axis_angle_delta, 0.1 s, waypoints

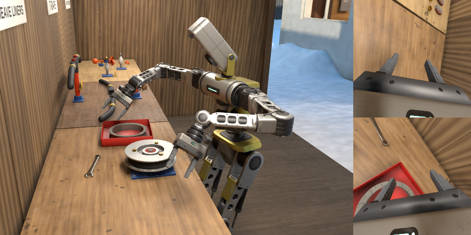R 541 -330 170, 71 5 -71, 58 -61 54, 90. L 522 408 172, 63 24 -74, 77 -33 55, 70. Base. Camera 1026 1362 753, -44 -84 -33, -89 46 0

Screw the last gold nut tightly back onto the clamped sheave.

done
